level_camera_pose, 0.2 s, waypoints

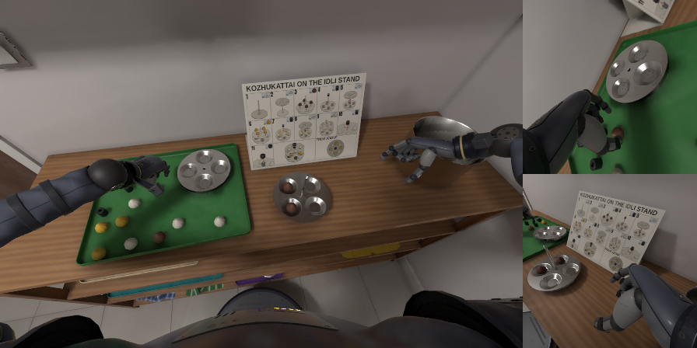R 393 490 365, -45 87 -22, -44 0 90, 52, tips 15 1 124, 15 92 125, 6 44 74, -10 40 66, -22 39 60. L -331 575 372, -19 98 7, -31 0 -95, 31, tips 15 -15 124, 15 -79 125, 6 -43 74, -10 -40 66, -21 -39 59. Base. Head -3 55. Camera 643, 0 82 57, 100 0 0
R598623341455587478456500590052t500500500i500500500m500500500r500500500l500500500 L417644343481598507469500405031t500500500i500500500m500500500r500500500l500500500 B500500500 E500500

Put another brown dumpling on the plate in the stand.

Rr499500499 L411645344481598507467500406031t500499500m500500499r500500499
